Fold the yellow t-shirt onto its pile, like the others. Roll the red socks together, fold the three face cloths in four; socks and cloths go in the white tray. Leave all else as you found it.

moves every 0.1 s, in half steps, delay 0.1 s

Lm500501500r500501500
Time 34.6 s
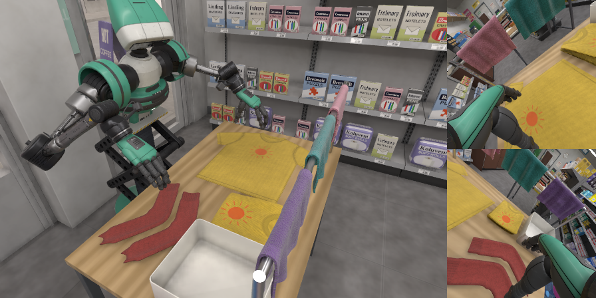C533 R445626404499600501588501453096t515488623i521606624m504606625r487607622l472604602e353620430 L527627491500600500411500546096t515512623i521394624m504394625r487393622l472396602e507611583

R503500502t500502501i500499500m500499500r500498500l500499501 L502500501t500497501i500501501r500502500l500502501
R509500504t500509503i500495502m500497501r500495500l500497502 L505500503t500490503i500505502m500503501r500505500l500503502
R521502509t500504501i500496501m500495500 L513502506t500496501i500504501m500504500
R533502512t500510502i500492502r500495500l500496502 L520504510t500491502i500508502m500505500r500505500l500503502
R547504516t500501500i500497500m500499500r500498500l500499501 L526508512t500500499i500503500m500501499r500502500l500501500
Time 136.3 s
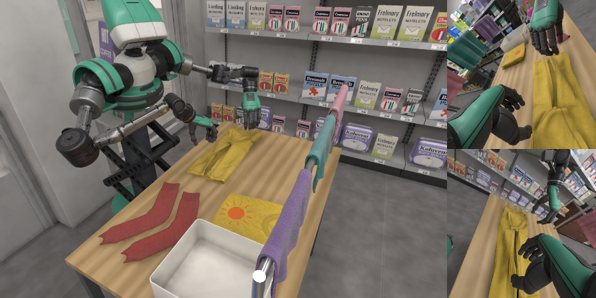C533 R477640477500600500579500561042t515518624i521575625m504575626r487576622l472578609e387611422 L525638508500600500499500600042t515482624i521424625m504425626r488424621l472422609e497615605

R484508473499482502500t500499500l500501500 L471498431498516499500
R486508477499484502500 L472500437500514500500
R486508481500486500500 L472500439500512500500
R489510484500488500500 L472502444500512500500e503494452
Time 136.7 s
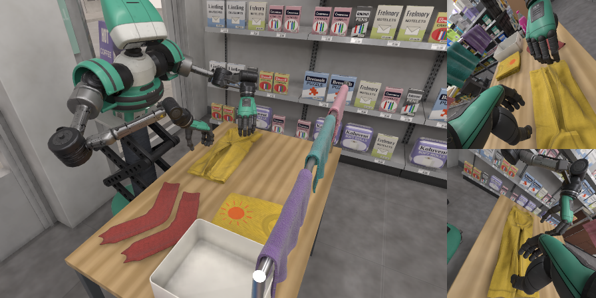C533 R474642472500600500571500571043t515518624i521576625m504576626r487576622l472579609e383610421 L519638494500600500510500599043t515482624i521424625m504424626r488423621l472421609e498615593

R491510485500488500500 L469504444498512499500
R491512487500488500500 L469508442498512499500
R491514487500490500500 L466512438500512500500
R491516487500490500500 L465516437500512500500
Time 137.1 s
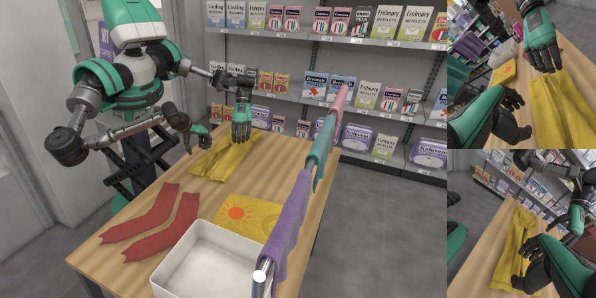C533 R472644469500600500564500577044t515517624i521576625m504576626r487576622l472579609e380610421 L513639482500600500519500598043t515482624i521424625m504424626r488423621l472421609e498615582

R491516487500490500500 L463520436500512500500
R493518488500490500500e497496498 L463522436498510499500
R493518488499490502500 L463522436498512499500
R495518490499490502500 L466524438498512499500
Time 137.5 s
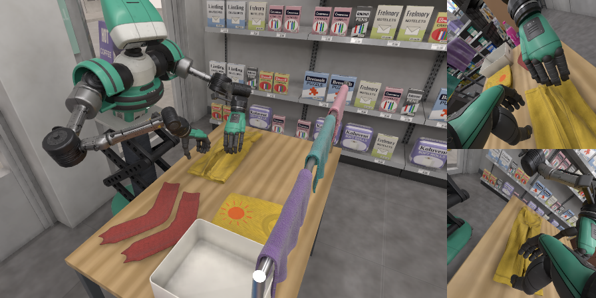C533 R470648466501600500558500581044t515517624i521576625m504576626r487576622l472579609e379610421 L506643469500600501527499596043t515482624i521424625m504424626r488423621l472421609e496615570

R494516491500490500500 L467522441499510502500
R495516492500492500500 L469524449500508500500
R495514492500494500500 L471520453498508499500
R496512495500494500500 L477516459498508499500
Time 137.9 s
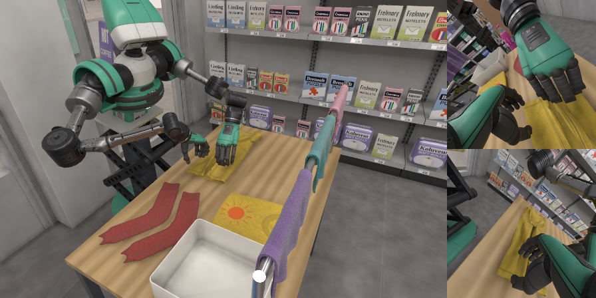C533 R469652464500600500553500585044t515517624i521576625m504576626r487576622l472579609e378610421 L499648457500600501534500594043t515482624i521424625m504424626r488423621l472421609e492615558

R496510495 L481514466500506500500
R498508496500496500500 L486510477500504500500
L491508485
R500502500
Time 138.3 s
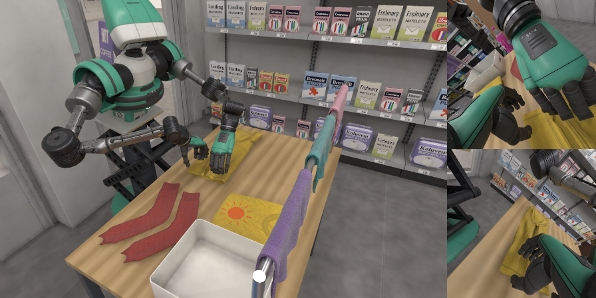C533 R468654463500600500550500586044t515517624i521576625m504576626r487576622l472579609e378610421 L495651450500600501538500592043t515482624i521424625m504424626r488423621l472421609e488615551

hold
hold
hold
R500502500 L500504500
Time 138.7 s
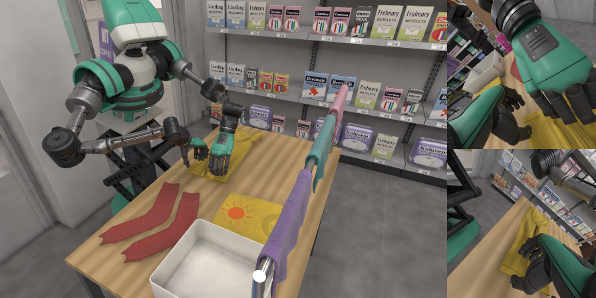C533 R468654463500600500550500587044t515517624i521576625m504576626r487576622l472579609e378611421 L495651449500600500538500592043t515482624i521424625m504424626r488423621l472421609e487615550

R499508502 L500510500
R499518502 L501518498
R497524501 L503524499
R498530499 L503530499e496504500
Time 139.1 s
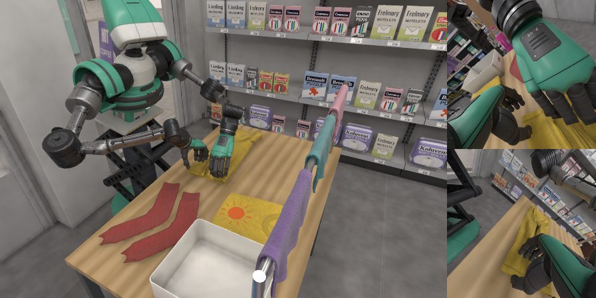C533 R468657463500600500550500587044t515517624i521576625m504576626r487576622l472579609e378611421 L495654449500600500538500592043t515482624i521424625m504424626r488423621l472421609e487615550

R498532499 L504532498e496504500
R499530502 L504530498e497502498
R499528502 L501528498e498502499
R499520502 L503520499e500498500
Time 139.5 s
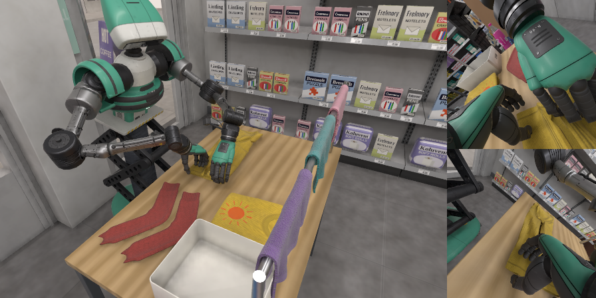C533 R468663463500600500550500587044t515517624i521576625m504576626r487576622l472579609e377613422 L496661448500600500538500592043t515482624i521424625m504424626r488423621l472421609e486616550

R500514500 L503514499e502496501
hold
R498504499 L500502500
R498504499 Lt500501500
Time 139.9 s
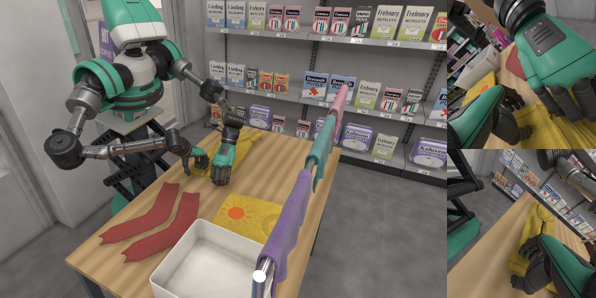C533 R468665463500600500550500587043t515517624i521576625m504575625r487576622l472579609e377614422 L496663448500600500538500592043t515482624i521424625m504424626r488423621l472421609e486616550

Rm500501500
Lt501501500
Rm500502501
hold
Rt500501500r500496500l500496500 Lt500499500m500501500r500505500l500505500
Rt500505500i500497500m500500501r500495500l500494500 Lt500494500i500503500m500502500r500506500l500506500
Rt500502500i500498500m500499501r500498500l500499500 Lt500498500i500502500m500503500r500501500l500502500
Rt500502500r500497500l500497500 Lt500498500m500501500r500503500l500503500
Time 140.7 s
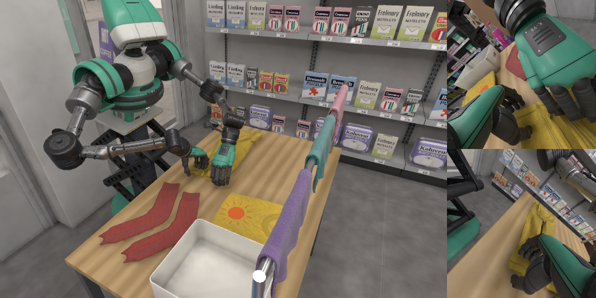C533 R468665463501600500550499587042t515518624i521576625m504576625r487573622l472576609e377614422 L496663448500600500538500592042t515481624i521425625m504425626r488427621l472425609e486616550

Rt501506499i500496499m500498500r500497500l500497500 Lt500494499i499503500m500503499r500503500l500503500
Rt500501500i500499500m500501500r500499500l500499500 Lt500499500i500501500m500501500r500499500l500499500
Rt500504500i500497500m500499500r500498500l500498500 Lt500501500r500501500l500501500
Rt500499501i500500501m500499501r500501500l501500500 Lt500497500i500502500m500502500r500503500l500503500
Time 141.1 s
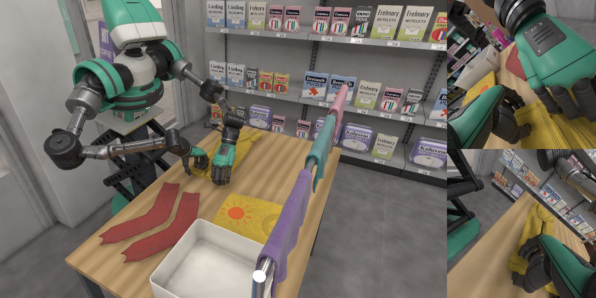C533 R468665463501600500550499587036t515523624i521573625m504575624r487571622l472573609e377614422 L496663448500600500538500592035t515478624i521428625m504427625r488429621l472427609e486616550

Rt500501500i500497500m500496501r500499500 Lt501492499i500504499m500503499
Ri500498500r500501500 Lt501489498i500506499m500504499
Rt500503499m500501500r500497500l500497500 Lt501490498i500505499m500503499r500502500l500502500
Rt500507499i500496499m500501500r500497500 Lm500503500r500502500l500502500
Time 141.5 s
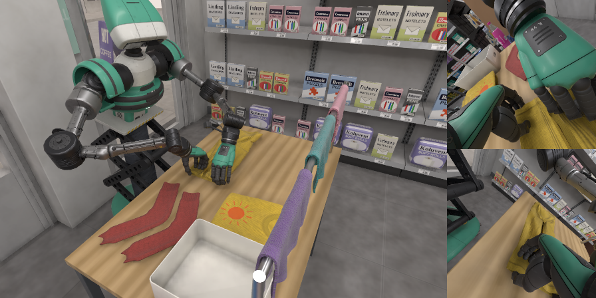C533 R468665463501600500550499587032t515524624i521570625m504572625r487571622l473573609e377614422 L496663448500600500538500592024t516471623i521432624m504431625r488432621l472431609e486616550

Rt500511498i500494499m500499500 Lt500498500r500503500l500503500
Lt499501501i500500501
Rt501507498i500496499m500498500r500498500l500498500 Lt500498500i500502500m500502500r500502500l500502500
Rt501504499i500497499m500498500r500497500l500497500 Lt500496499i500503500m500503500r500502500l500502500
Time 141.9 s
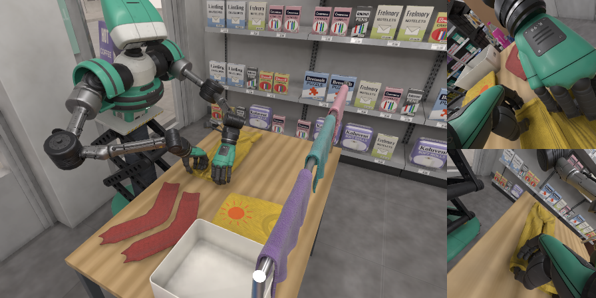C533 R468665463500600500550499587019t515534622i521566625m504571624r488568622l473570609e377614422 L496663448500600500538500592020t516468623i521434625m504433625r488435621l472433609e486616550

Ri500497500m500498500 Lt500494499i500504500m500503500r500503500l500503500
Rt500502500 Li500503500m500503500
Rm500498500r500499500l500499500 Lt500496499i500503499r500502500l501502500
Rt500502500i500498499r500499500l500499500 Lt500497499i500503499m500503499r500503500l501503500
